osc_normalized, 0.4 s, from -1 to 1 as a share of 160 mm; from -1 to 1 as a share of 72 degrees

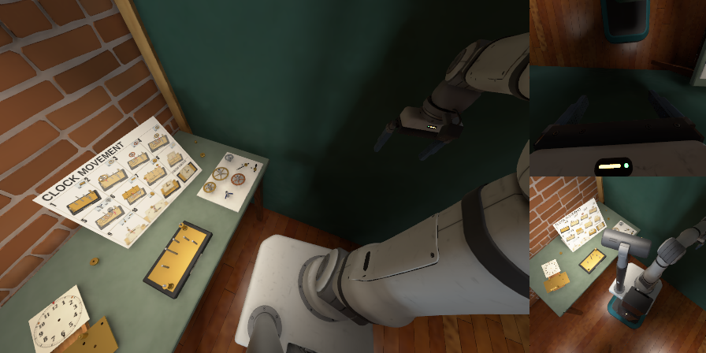R 421 -114 331, 0 0 -100, 0 100 0, 110. Base. Camera -10 167 708, 54 15 -83, 27 -96 0

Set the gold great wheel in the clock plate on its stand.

[0.002, 0.001, -0.002, 0.000, 0.001, 0.004, -1.00, 0.152, 0.028, 0.207]
